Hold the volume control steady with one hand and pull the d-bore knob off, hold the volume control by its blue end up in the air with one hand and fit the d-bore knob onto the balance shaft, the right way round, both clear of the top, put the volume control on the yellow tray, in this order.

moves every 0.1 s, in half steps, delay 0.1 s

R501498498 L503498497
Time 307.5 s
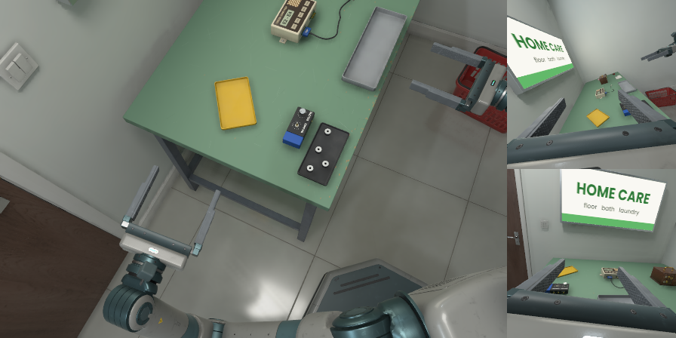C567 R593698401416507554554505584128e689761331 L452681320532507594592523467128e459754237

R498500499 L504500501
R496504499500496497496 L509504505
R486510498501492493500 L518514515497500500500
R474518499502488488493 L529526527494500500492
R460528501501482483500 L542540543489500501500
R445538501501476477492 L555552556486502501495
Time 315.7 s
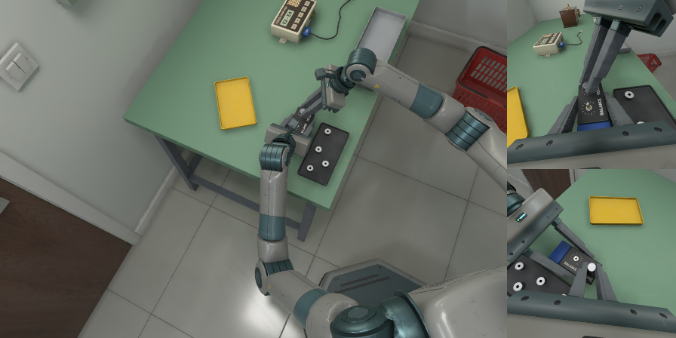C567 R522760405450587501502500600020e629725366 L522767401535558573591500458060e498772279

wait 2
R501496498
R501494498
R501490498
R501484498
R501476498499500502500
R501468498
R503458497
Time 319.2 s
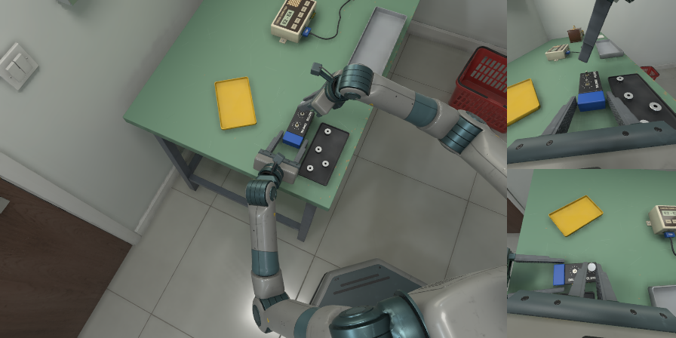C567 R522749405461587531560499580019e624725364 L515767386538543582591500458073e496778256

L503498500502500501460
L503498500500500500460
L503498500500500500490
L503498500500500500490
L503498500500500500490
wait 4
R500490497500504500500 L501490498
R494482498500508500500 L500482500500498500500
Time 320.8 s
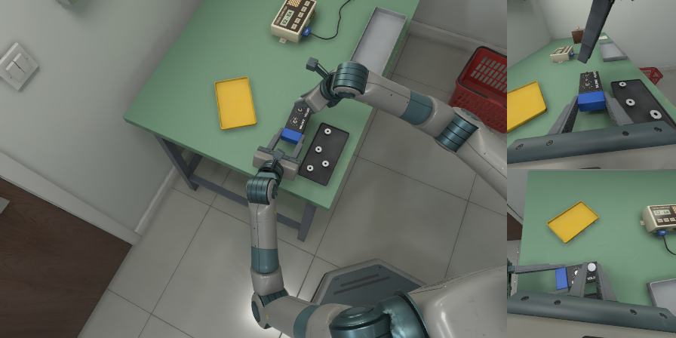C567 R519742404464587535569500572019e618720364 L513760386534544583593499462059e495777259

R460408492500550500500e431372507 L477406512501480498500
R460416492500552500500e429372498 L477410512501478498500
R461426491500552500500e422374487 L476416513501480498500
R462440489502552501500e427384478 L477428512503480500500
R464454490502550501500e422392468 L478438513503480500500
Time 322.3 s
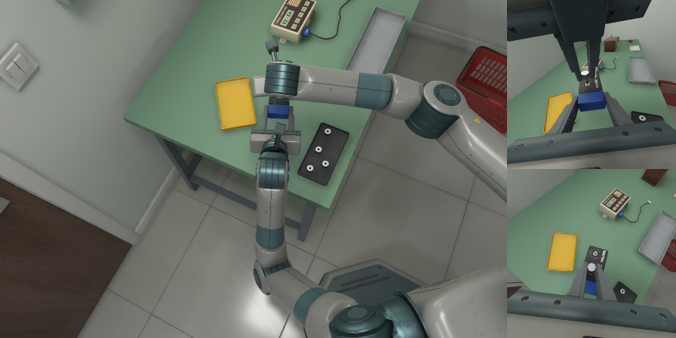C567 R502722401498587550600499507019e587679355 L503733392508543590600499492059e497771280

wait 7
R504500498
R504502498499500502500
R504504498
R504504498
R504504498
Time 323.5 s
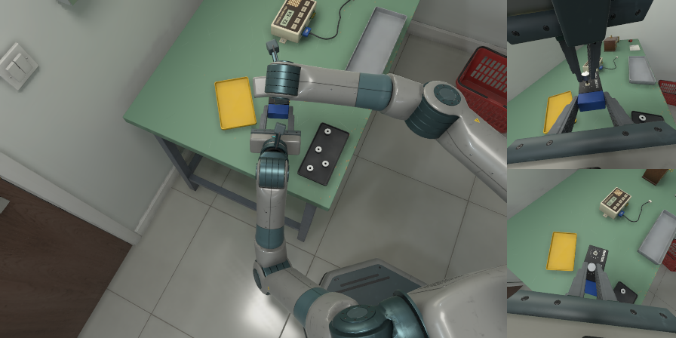C567 R502723401497587549600499507019e587679356 L503733392508543590600500491059e497771280

R504506498
R504506498
R504508498
R503508497
hold
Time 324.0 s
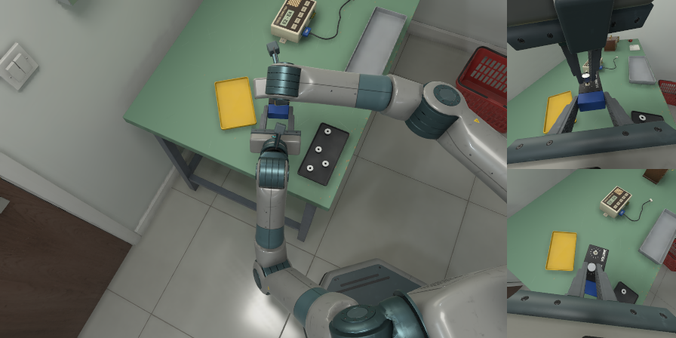C567 R502724402497587549600500507019e587680356 L503733392508543590600499491059e497771280

R503504497
hold
hold
R504500498500500500517
hold
R504496498
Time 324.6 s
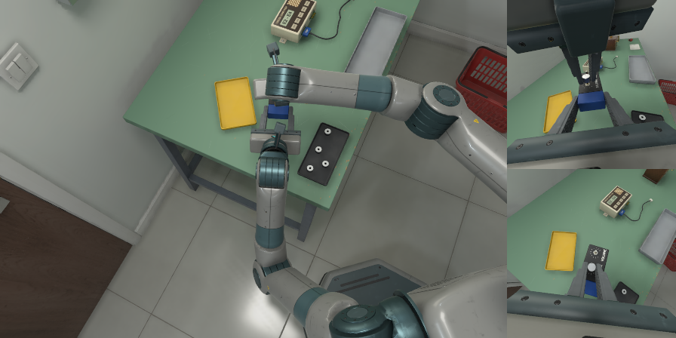C567 R502725402497587550600500507031e587681356 L503733392508543590600499492059e497771281

R503490497500500503508 L504496498501500498500
R504480495501498508500 L504496498502500494500
R507470495499496517513 L501498498505502488500
R512466495494494529500 L501500498507504482500
R521468494489492538509 L501500498508504475500
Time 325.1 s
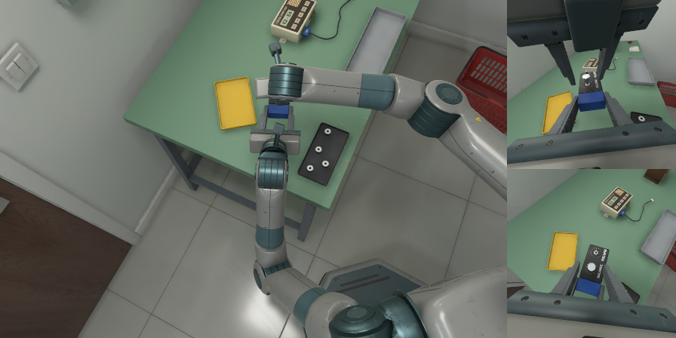C567 R502723401494587550600503508057e590681358 L503733392509542590600497491059e497772280

R526480491488492545500 L501500498509506471500
R532488490486492548510 L501500498510506469500
R533496489487490549500 L501500498510506466500
R533498489486490551508 L501500498510504466500
R530502489486490551500 L501500498510504466500
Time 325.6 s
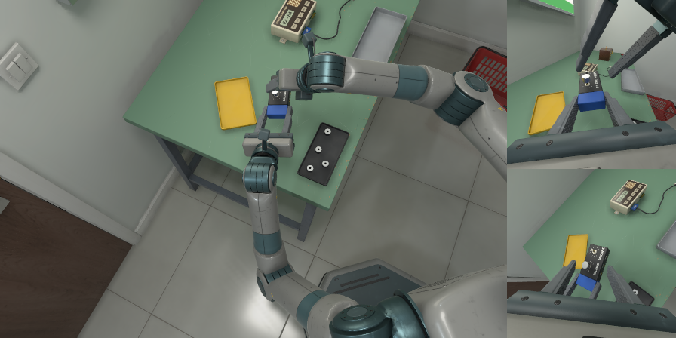C567 R506720400466584542594532511076e610690369 L503734392521535592597479486059e499774276

R526508491484490550506 L501502498509504468500e529514488
R518514494486490548500 L501500498510506469500
R509520495487490549504 L500500500510506469500
R498526499489490548500 L501502498510506469500
R486532501488492545487 L501502498510504469500
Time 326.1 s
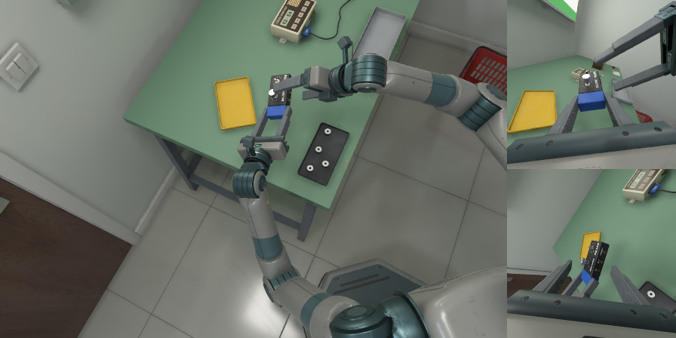C567 R510722399437571532577563513094e630709372 L503735393531523592589458481059e504777273

R464540509490494536500 L501500498508504475500
R443546515492496528481 L501498498505502481500
R436546517
R443540515498498509500
R464524509 L501496498
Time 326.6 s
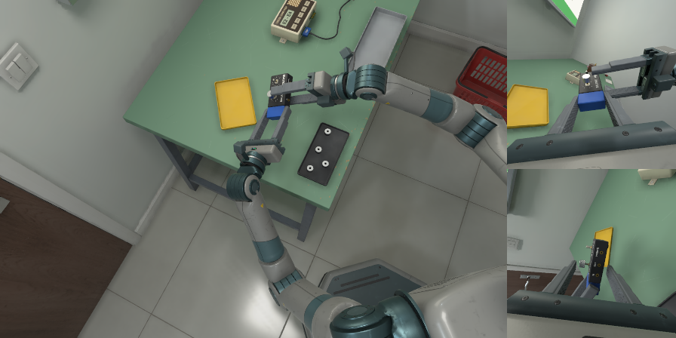C567 R503730401421556524559580511074e633724367 L502735393536514592581446477059e508779271

R483512504500500503460
R494502500502500501460
R500502500500500500460
R498500499500502500460
R498500499500502500460 L506494500503502500500
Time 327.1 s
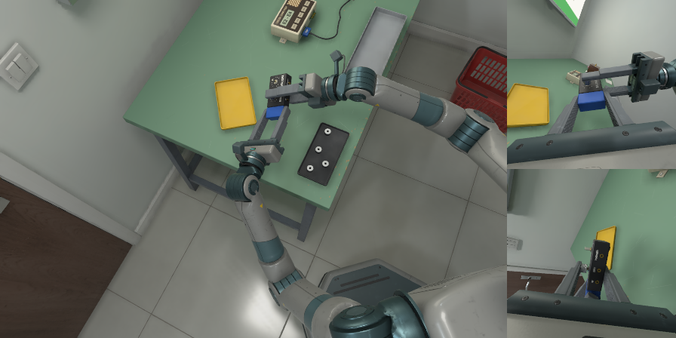C567 R498734402419554523558581511048e630726365 L502736393536514592580445477059e508779271

R498498499500502500460 L507494498
L507494498
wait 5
R503498497500500500500
hold
hold
R501498498
R503498497
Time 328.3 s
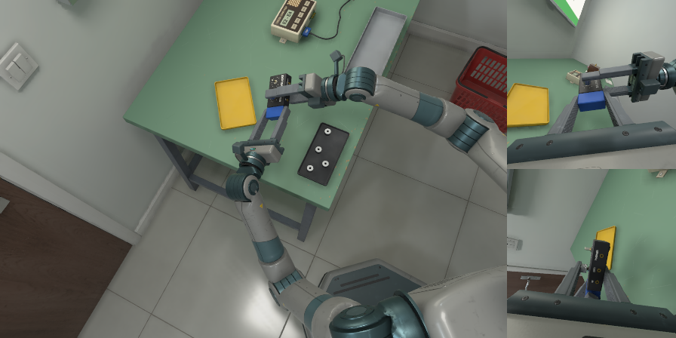C567 R498734402419554523558581511048e630726365 L502736393536514592580445477059e508779271

hold
hold
R501498498
R501498498500500500537
hold
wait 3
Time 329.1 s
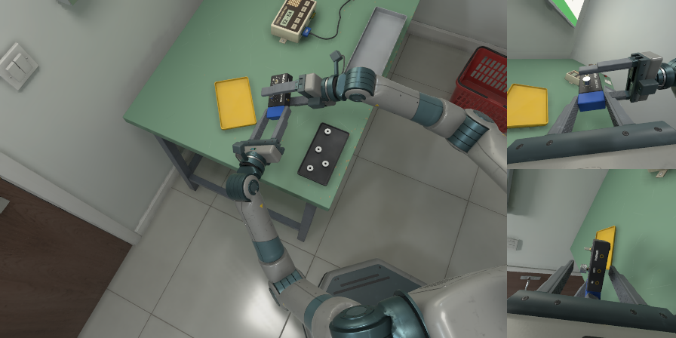C567 R498734402419554523558581511085e630726365 L502735393537513592580445476059e508779271

hold
R505494497500500500504
R516484493
R536472488500500500506 L501496498
R553458484504496498500 L499496502500500503500
R561448483509490495495 L493494502499498507500
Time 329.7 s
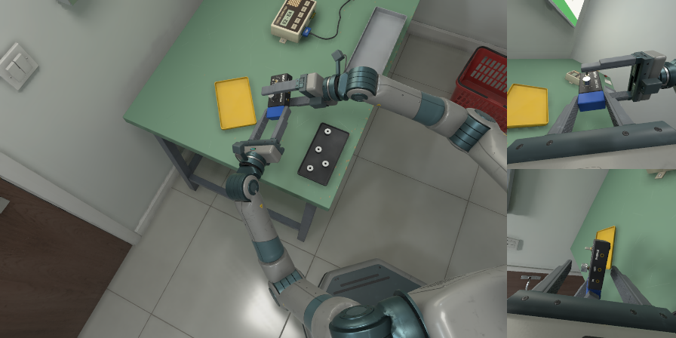C567 R500732402420555524558581511095e631726366 L502735393537513592580445476059e508779271

R547448490516480490500 L486494507498498514500
R524456497521472484495 L479494509497498519500
R497466503527466481500 L474494512496498523500
R479474509530464480495 L470492514495498525500
R471476512532464480500 L468492513495498525500
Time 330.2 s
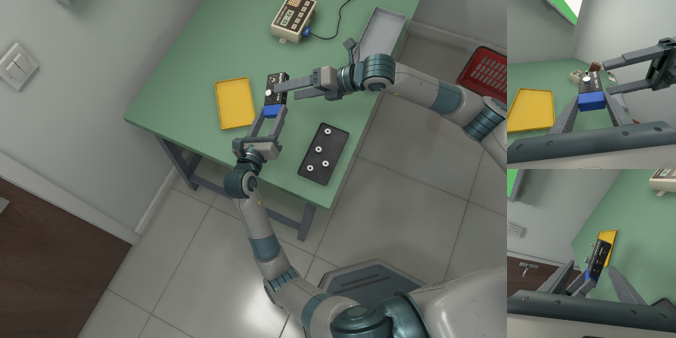C567 R507724400421558519561574528085e637717370 L499735394534519592585452478059e503777273

R469478515532464480493 L468492513495496525500
R466482516534466481500 L468492513495496525500
R459488518534468481493 L471494512497496526500
R455492520537470481500 L470492514497498526500
R449496520538472482492 L473492514497498526500
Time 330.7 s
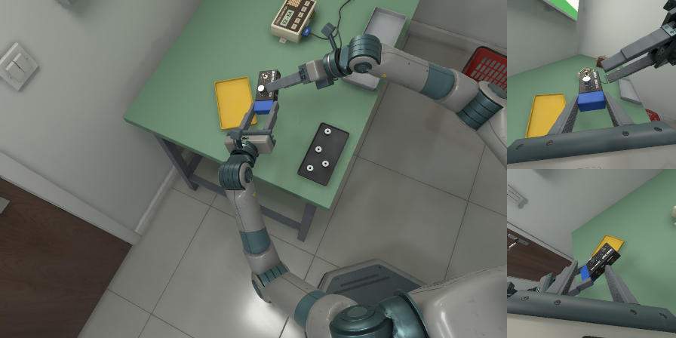C567 R500720404425565514560556557066e628705372 L493735397528528592593467482059e495772276

R447498523541474482500 L471492512495498525500
R447500523541474482493 L471492512495496525500
R447500523541474482500 L471492512495496525500
R447502523543472484487 L470492514497496526500
R451508521541474485500 L473492514495498525500
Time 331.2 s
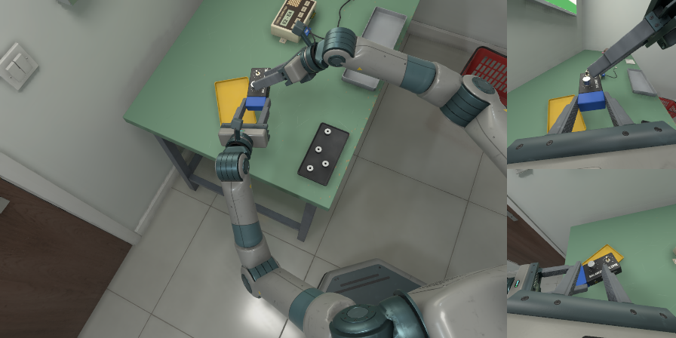C567 R489721408431570518552530580051e614695370 L486734400521536591597483485059e488767279

R456518521541476485500 L473492514495498525500
R467522517534482487500 L478490510496498520500e483480520
R480522512526488491500 L484492507498498514500
R488518505517492496500 L492494504499498510500
R496512502508496499497
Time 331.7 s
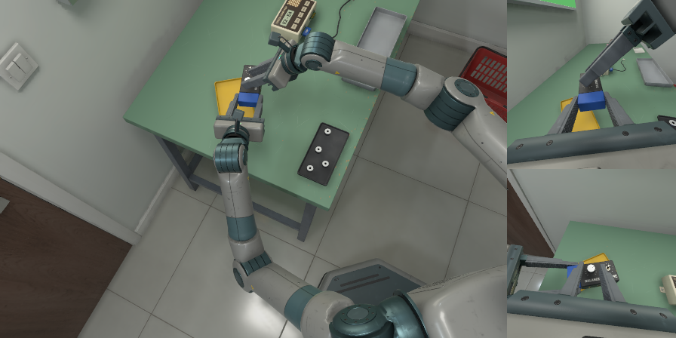C567 R480724413435571525540504592038e603691366 L481733403514542590599497486059e483763282

R500506500503500500497
hold
R503496497
R503496497502500501500
hold
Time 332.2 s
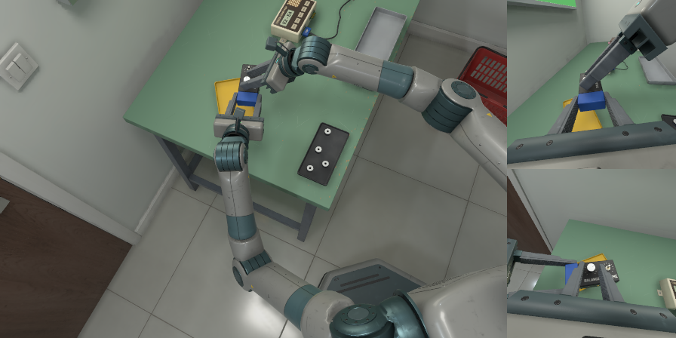C567 R479726413435571527539500592035e602691365 L480733404512543590599499487059e483763282

R504496498500500500465
R504496498500500500500
R504496498
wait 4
R504496498
hold
hold
R504492498
R504488498
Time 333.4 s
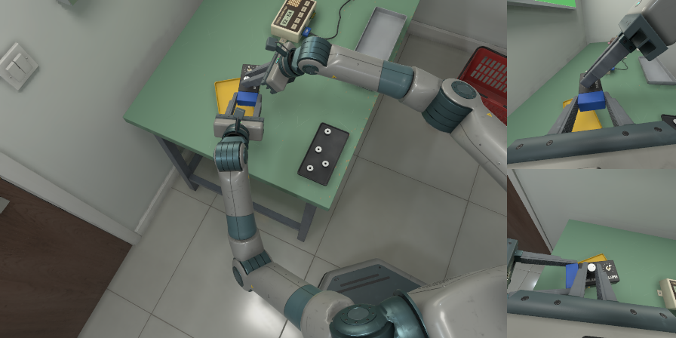C567 R479726413435571527539500592019e603692365 L480733404512542590599499487059e483763282

hold
hold
hold
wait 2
R504494498502500501531
R504492498
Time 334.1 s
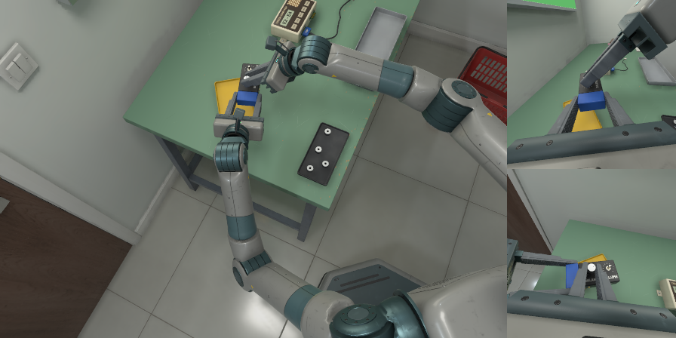C567 R479726413435571527539500592019e602691365 L480733404512541590599500487059e483763282

R505494497
hold
R505496497
R508486496
R515468494 L500500500
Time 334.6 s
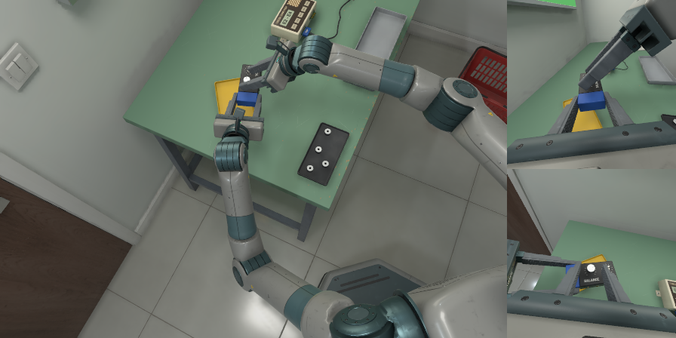C567 R480725413435570528539500592050e603691365 L480733404512543590599499487059e483763282

R531444492 L491514505503496500500
R547424490 L480532512503490500500
R565414492 L465556520500482500500
R572416492 L451576527500476500500
R568432494 L447590529500474500500
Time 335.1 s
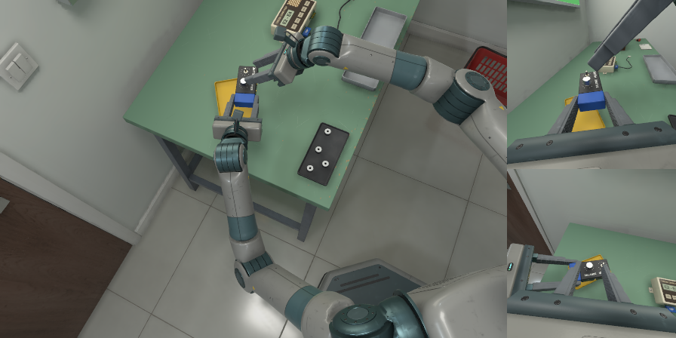C567 R487713412435570528539500592050e612685370 L476739406507542590600499493059e486765281

R554448495 L448596527502476501500
R534470497 L460584519502482501500
R518484497 L473568511502488501500
L486544504502492501500
L494524500
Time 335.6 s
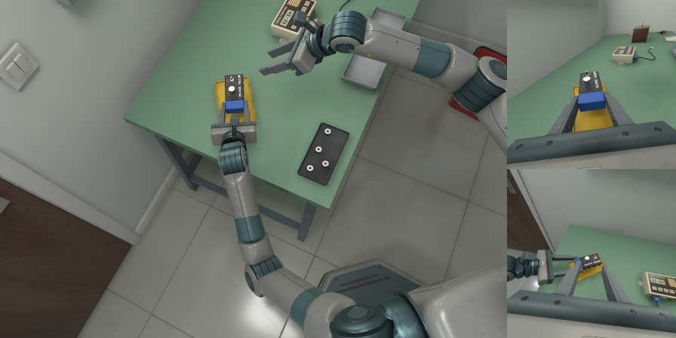C567 R495705412435570528539500592050e618682372 L468756411495542590600499506059e491769279

hold
hold
hold
hold
hold
hold
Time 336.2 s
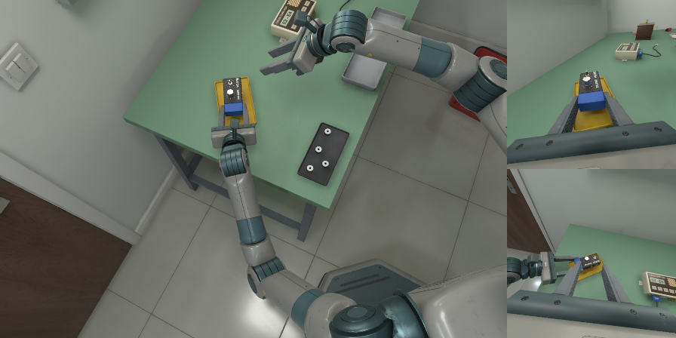C567 R495705412435571528539500592050e618682372 L467759411493542590600499507059e493770278

L504494498
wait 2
R501498498 L504500501
L504506501e510502506
L507518501
R503496497 L507526501
L507528501
L506524500
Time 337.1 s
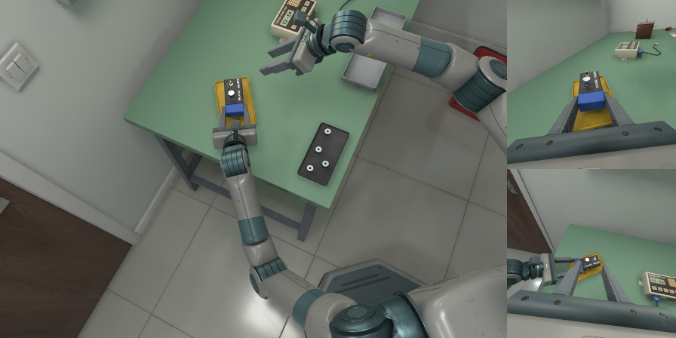C567 R495705412435571527539500592050e618682372 L468762411494543590600499507059e495771278

L506518500
L504512498
L503506500
hold
hold
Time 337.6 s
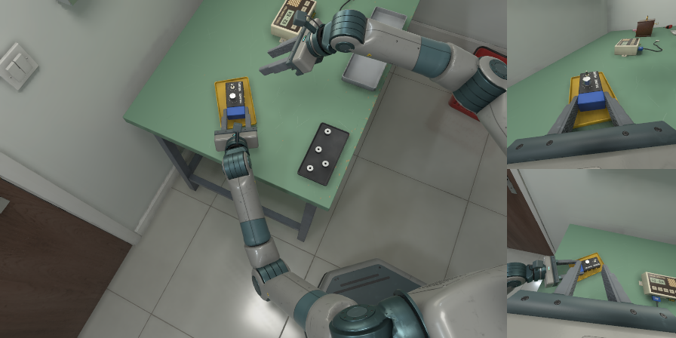C567 R495705412435571528539500592050e618682372 L468766412493542590600500507059e496772276

hold
hold
L501500498500500500510
hold
L501496498
L503490497
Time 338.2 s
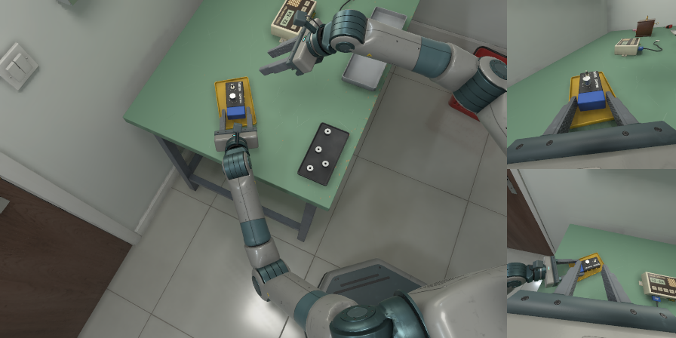C567 R495705412435571527539500592050e618682372 L468766412493542590600500507069e496772276

L504482495
L505470488
L504456483
L504438470
L505424457
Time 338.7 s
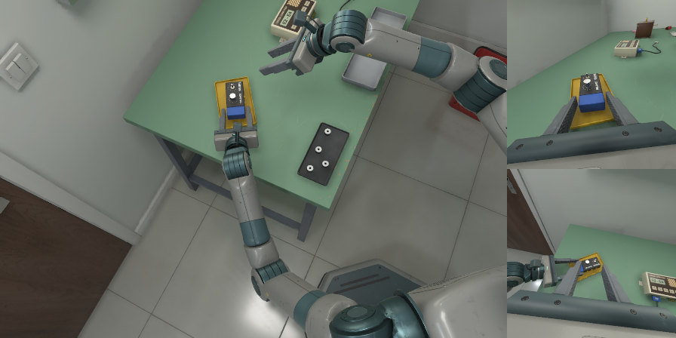C567 R495705412435571527539500592050e618682372 L468763410493542590600499508069e495772276

L507418445
L508418441
L507432448
L505448460
L504468477
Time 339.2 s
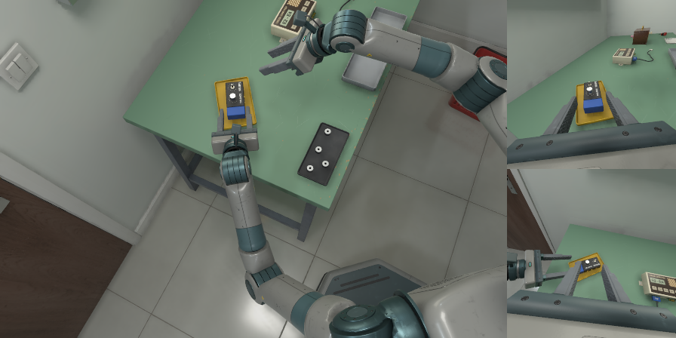C567 R495705411435570527539500592050e618682372 L469748401493542590600500508069e491771274

hold
L504492495
hold
hold
hold
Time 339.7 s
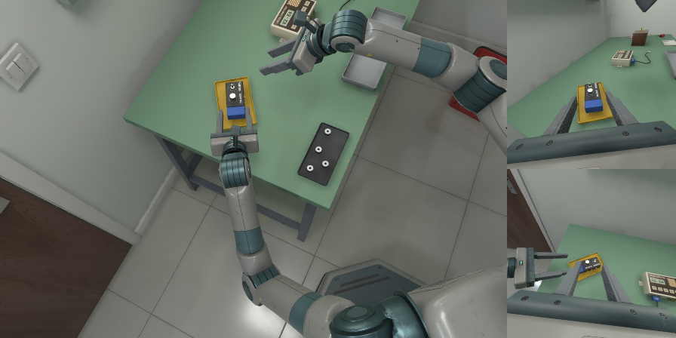C567 R495705412435571527539500592050e618682372 L469744398493542590600499508069e489770274

hold
hold
hold
hold
hold
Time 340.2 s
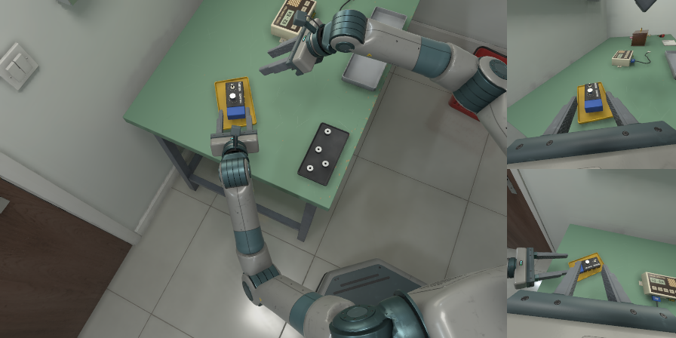C567 R495705412435571527539500592050e618682372 L469744398493542590600499508069e489770274

hold
hold
hold
hold
hold
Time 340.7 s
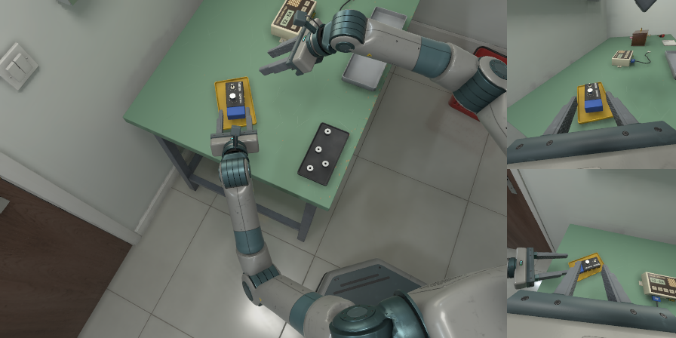C567 R495705412435571527539500592050e618682372 L469744398493542590600499508069e489770274

done
